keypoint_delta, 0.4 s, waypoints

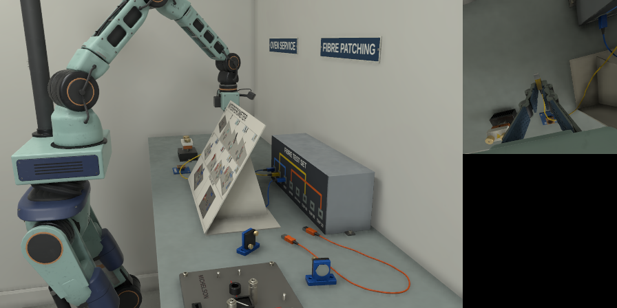R -14 360 1469, 0 100 1, 20 1 -98, 12. Base. Camera 460, 0 27 96, 100 1 0

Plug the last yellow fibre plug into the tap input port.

R506412474495501485492501509 B500500500
